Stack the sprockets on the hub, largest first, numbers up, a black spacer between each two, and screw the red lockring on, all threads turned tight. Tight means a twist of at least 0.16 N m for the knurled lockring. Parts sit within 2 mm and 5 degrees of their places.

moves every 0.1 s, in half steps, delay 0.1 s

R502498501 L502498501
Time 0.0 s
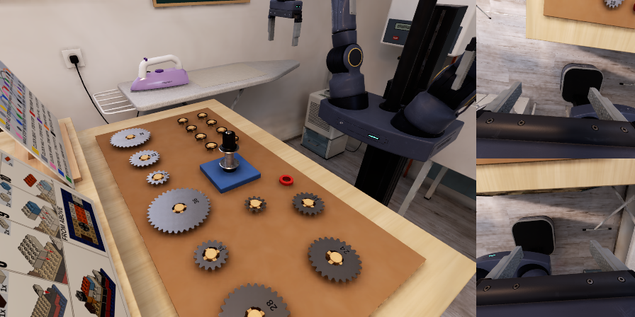C534 R539546505500600500441500581110e598487557 L618544368500600500441500581110e676488420

B504500499
B515501498
B530503496
B543504495
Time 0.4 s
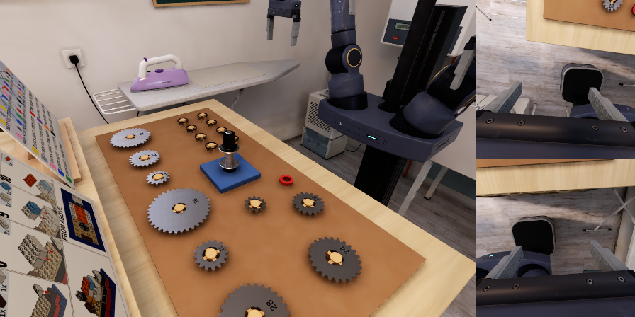C534 R537546504500600500441500581110e596487556 L615544366500600500441500581110e674488418

B552505494
R496502499 L496502499 B557505493
B557505492
B552504493
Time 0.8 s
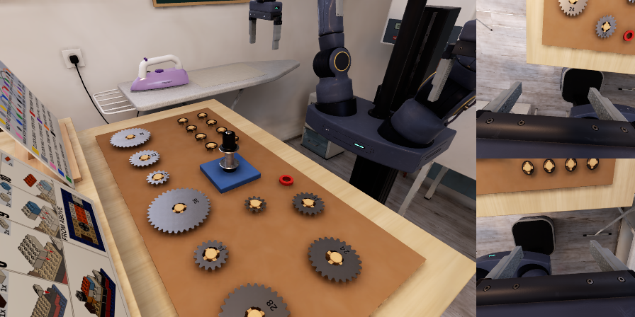C534 R519546490500600500443500582110e581487542 L594544350500600500443500582110e656488404

B543504495
B531503496
B518501497
hold
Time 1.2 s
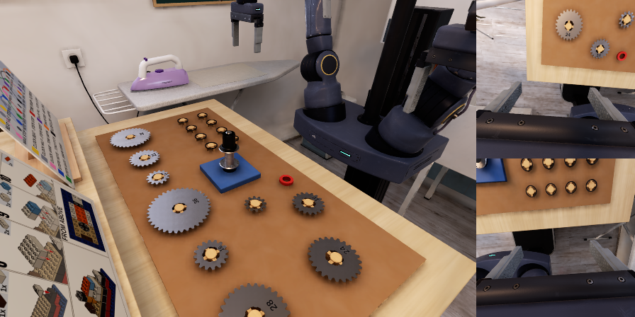C534 R505546480500600500444500583110e567487531 L579545340500600500444500583110e640488391

hold
hold
hold
hold
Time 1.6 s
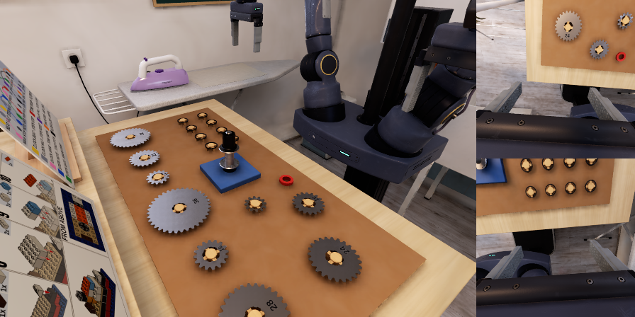C534 R506546481500600500444500583110e566487530 L579544340500600500444500583110e639488390

hold
hold
R496506490499500502460 L490506503499500502460
R487518473497500501460 L473516502499500502460
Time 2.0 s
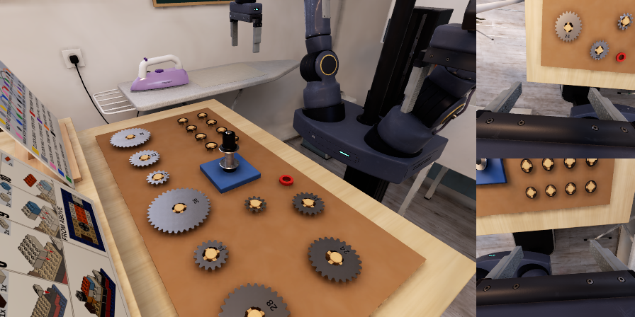C534 R505547480500600500444500583110e566487530 L578544340500600500444500583110e638488390

R472532452495500502460 L451532504500500504460
R462542433494500504500 L431544507500500506500
R458548423494500504460 L420550507499500508500
R455552419492500503460 L415552507499500508460
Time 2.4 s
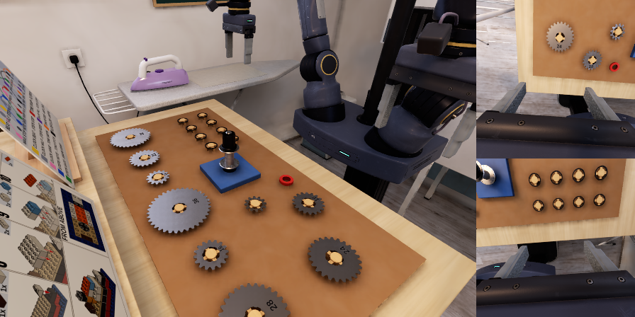C534 R498554468498600497444502583084e556488527 L565553341497600500444498583089e633489387

R457550420491500505460 L417552508499498508460
R455552418491502505460 L415554509498498510460
R455550418493502506460 L415552509498500510460
R454552417493500506466 L413554508499500508462
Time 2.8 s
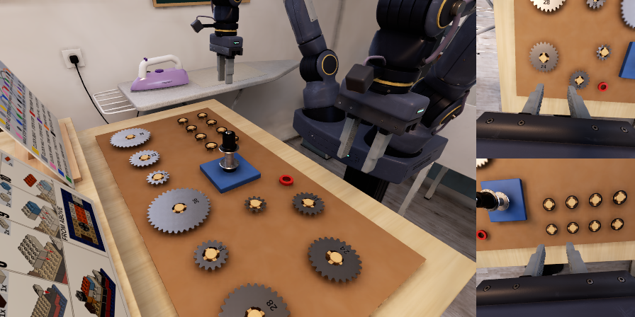C534 R488566450496600492445504583027e540491517 L546565342491600499444496582031e620492382

R455552418491500505500 L415554507499500508500
R454554417491500505500 L413556508498500510500
R454552417491500505500 L413554506498500510500
R455550419491502505500 L415552507498498510500
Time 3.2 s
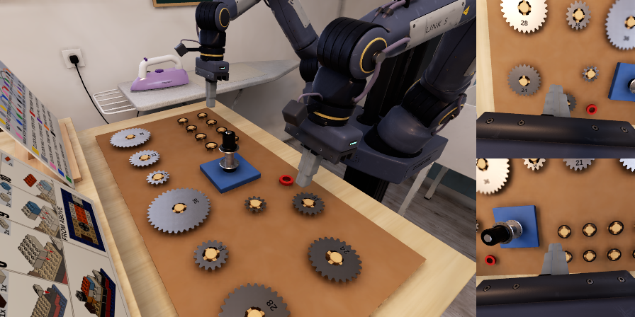C534 R478578431493599487444507583000e525499504 L527577343485599498444493583000e606499378

R454552417491500505500 L415554509498498510500
R454552417493500506500 L413554508499500508500
R454552417493500506500 L413554506499500508500
R455550419491502505500 L415552507498500510500
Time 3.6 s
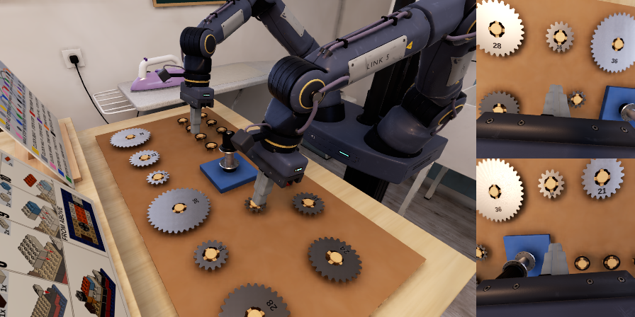C534 R468590412490598482444509583000e515509489 L507590344479598498444490582000e591508375

R453550419491502505500e467576433 L415552509498500510500
R453550419491500505500 L415552509499500508500
R456548422493500506500 L420550507499498508500
R459544425493500506500 L426546507499498508500
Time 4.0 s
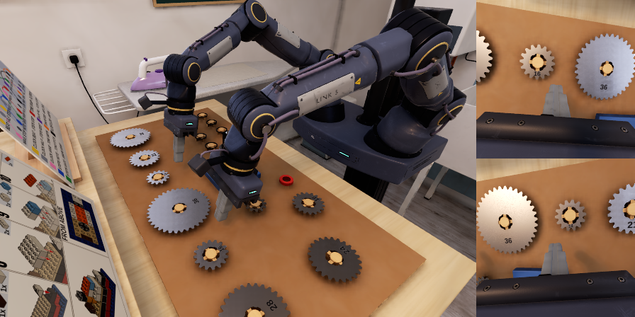C534 R458602394487596477445513582000e509525474 L488602345474596497444487582000e576522375

R470532447494500504500 L447532504498500506500
R481520467 L466520504498500506500
R491506486 L487506501
L497500501
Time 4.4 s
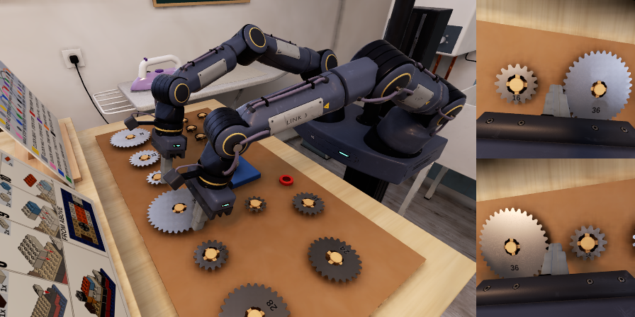C534 R452608384486596474444514582000e508539461 L477608346470595496444486582000e567535377

hold
R501498503499500502500
hold
hold
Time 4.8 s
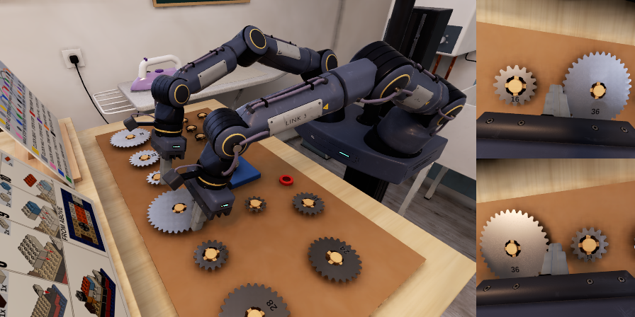C534 R452608383485595474444514582000e508540461 L477608346469595496444486582000e567535377

hold
hold
L504496501
R504496501
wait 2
R503498503
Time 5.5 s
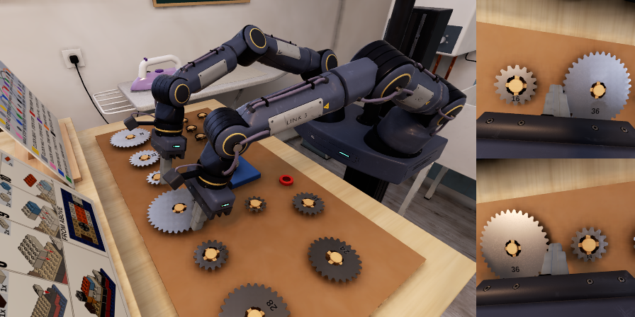C534 R452608383485595474444514582000e508540461 L477608346469595496444486582000e567535377

hold
R501504503 L504504501
R502516501 L502516501
R502524501498502499500 L500524500
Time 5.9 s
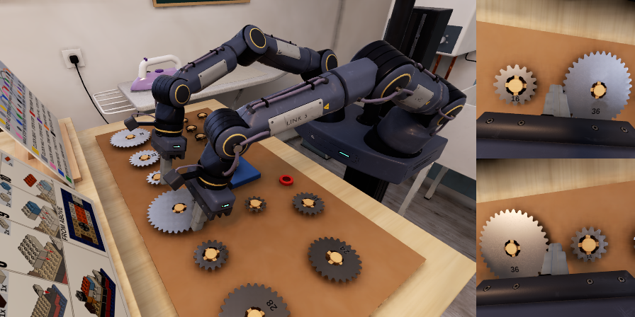C534 R452609383485595473444514582000e508540461 L477609346469595496444486582000e567535377

R503524503 L502522501
R504518500500500500500 L500514504500502500500
R507506492 L496506509
R511500489 L494500515500500500500
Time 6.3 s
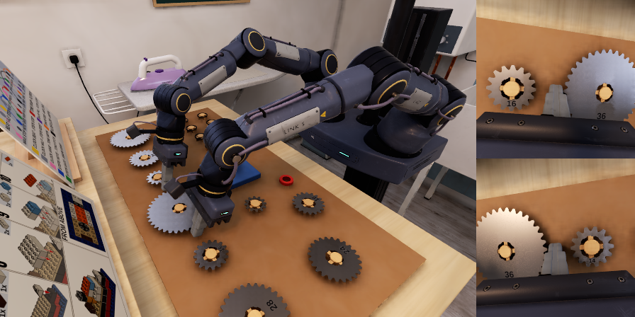C534 R452614383485595473445514582000e507542461 L476614346470595496445486582000e566538376

R512496487 L493498517
R511498489 L494498515
hold
R510492491 L496492511
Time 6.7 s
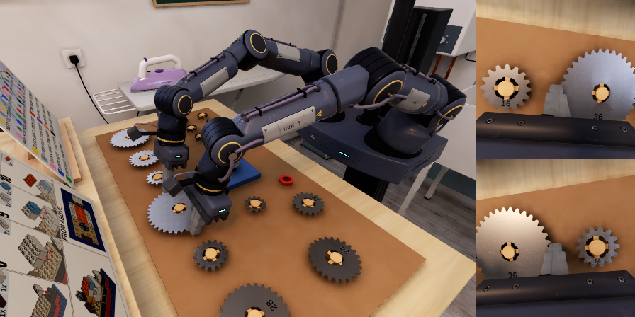C534 R453614381484595474445513582000e508543459 L476614348470595495444487582000e565538378

R510484491 L496484511
R512466496 L498466516
R518448503 L504448523
R525434512496500500500 L512432530500502504500
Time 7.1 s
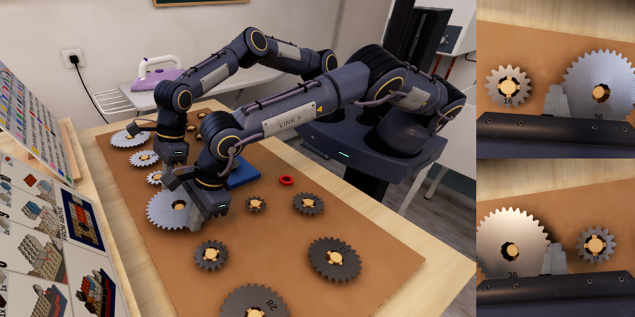C534 R453609382484595474445513582000e509541459 L476610348471595495444487582000e565537378

R533426520495500502500 L519424540
R536420527495500502500 L523420546500502504500
R538420528496500500500 L524422548500502504500
R541424532496502500500e516438552 L527422552500502506500
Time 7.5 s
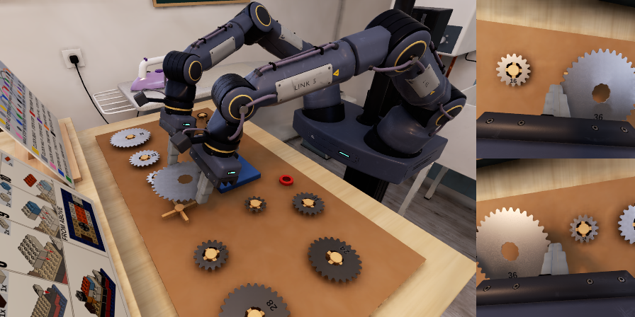C534 R458594388481594473445513583000e511526468 L481594354469595493445488583000e571523381

R545432538495500502500 L530430555
R551438544495500502500 L535438564502502505500
R555452550495500502500 L542452568500502506500
R561464557495500502500 L546462574500502506500
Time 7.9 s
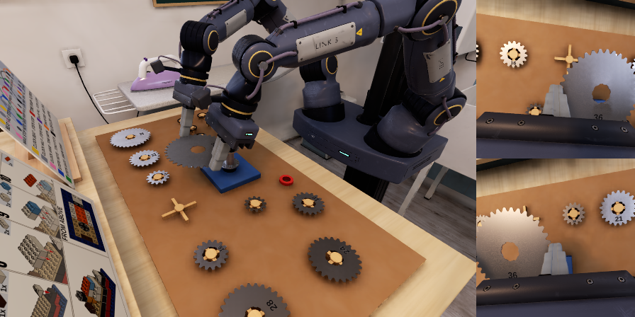C534 R466580398478593471446513583000e516511481 L488581365466594492446488583000e581508386

R564478560496500500500 L550478580500504504500
R562490559496500500500 L549488578500504504500
R558496553496500500500 L545494572502502505500
R548502541497500501500 L536500562
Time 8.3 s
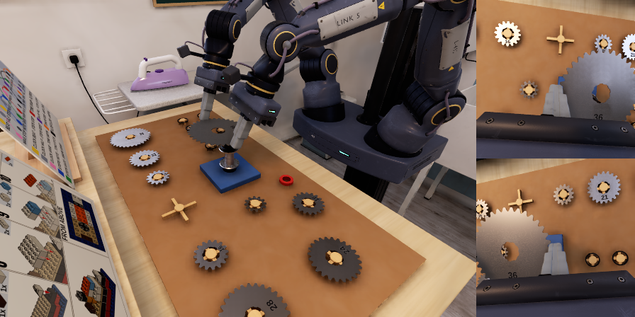C534 R478577413476592470446513583000e525499496 L499577379463592491448488584000e593497392

R537508526 L524508546501502503500
R525516512496498499500 L513516531
R514518501 L503518520
R510512496 L499512514
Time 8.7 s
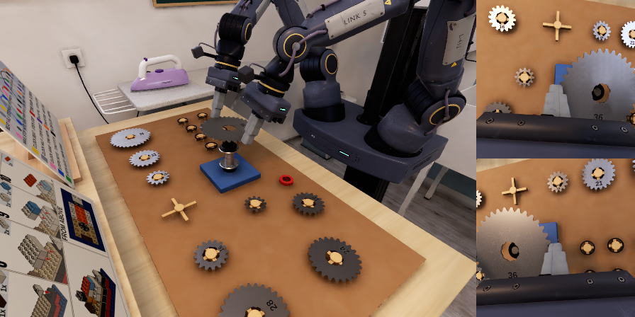C534 R483580420475592470447513583000e530495502 L504580386463592490448488585000e598493395

hold
R510498491 L498496510503500503500
hold
hold
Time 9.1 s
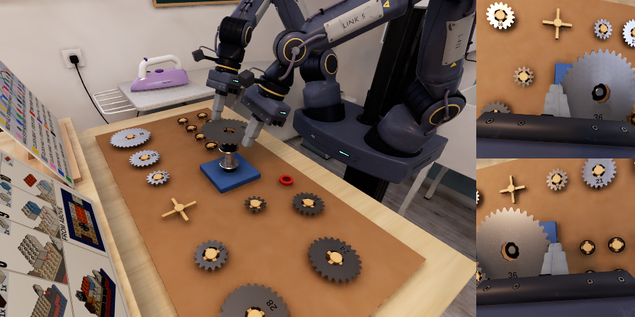C534 R483582420475592470447513584000e529496502 L504582386463592490448488584000e597493395

R507498492497498501500 L496498511
R506502491495498502500 L496500511500500504500
R506502491495498502500 L496502511500500506500
R507502492 L496502511
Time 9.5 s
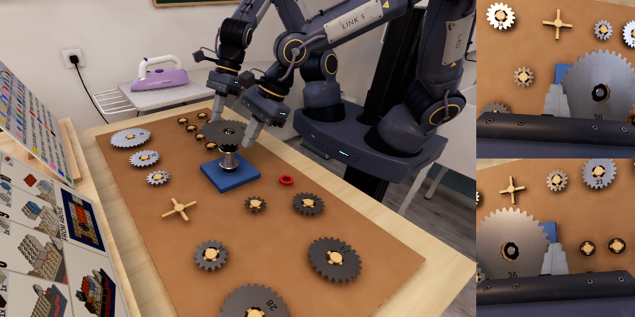C534 R483582420474591469446513583000e529496502 L504582386462592489448488584000e597493396

R508502490 L496502509
R508502490 L496502509
R506500490
L494498509
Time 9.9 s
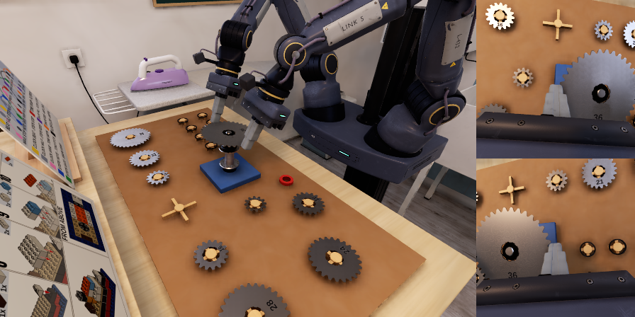C534 R483583420474591469446513583000e529496502 L504583386461591489448488584000e597494396

R506500490497498497500 L494500509502502501500
R506502490500498496500 L494500510505502498500
R506502490501498492500 L496502511507500494500
R508502490501498492500 L496502509507500494500
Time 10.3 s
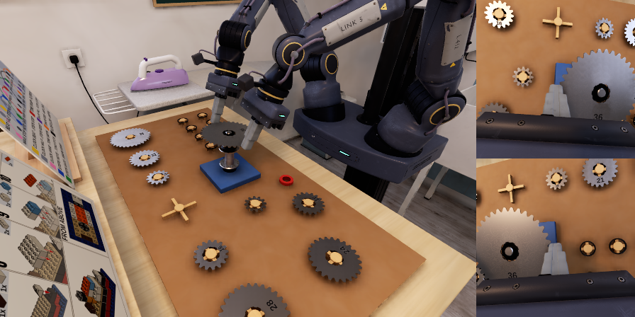C534 R483584420476592470446513583000e528496501 L504583386463593491448488584000e596494395

R508506490501498492500 L496506511507502494500
R508510490502500490500 L496510511509502495500
R508514490501500492500 L496514509506500496500
R500500500500500500500 L500500500500500500500
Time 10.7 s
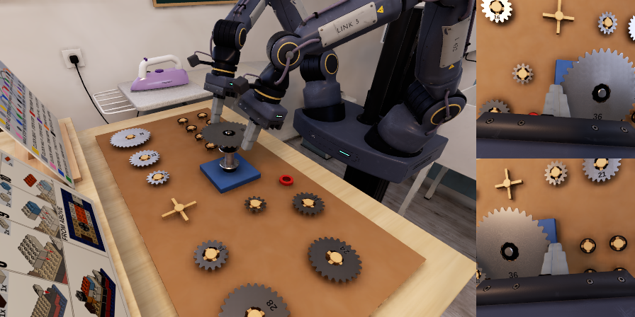C534 R483584420481594473447514584000e526498500 L504584386468595494447487584000e594496394

hold
hold
hold
L501494503
hold
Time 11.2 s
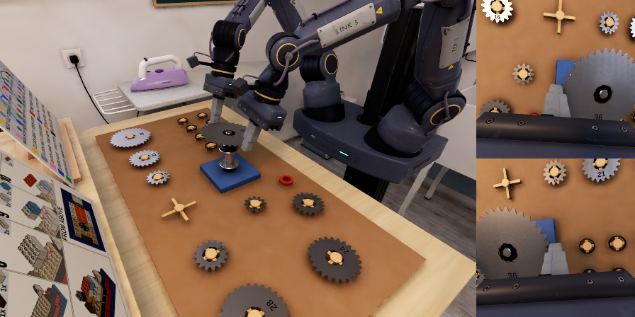C534 R482585420481594473447513584000e526498500 L504584386469595494447488584000e594496394

hold
R503488497 L501490503
R503482497 L501484503
R505480498 L500480504
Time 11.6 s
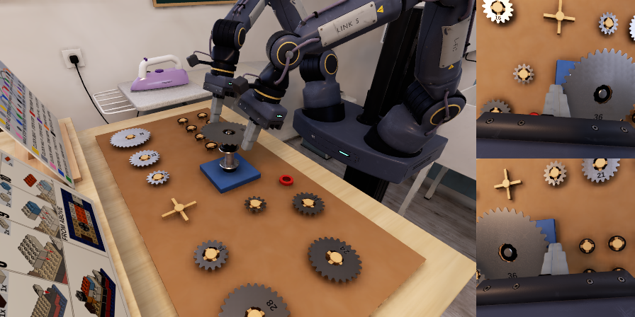C534 R482583420481594473447513584000e527498500 L504583386468595494447488584000e594495394

R504482500 L500480504
R503486497
R503492497 L501494503
hold
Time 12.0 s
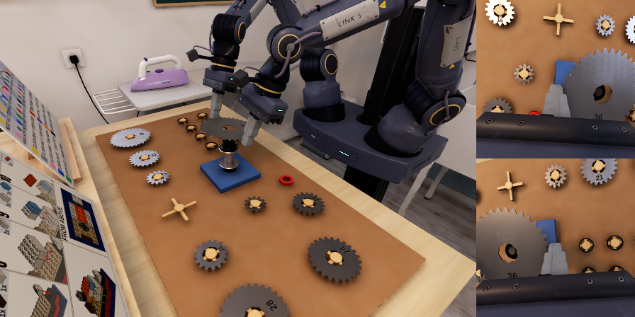C534 R482581420481594473447513584000e527497501 L504581386468595494447488584000e595495394

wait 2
R505500498500500500500 L500502504502500501500
R504504500503500499500 L500508504504500500500
R504506500503500499500 L500510504
R503506497503500499500 L501508503504502500500
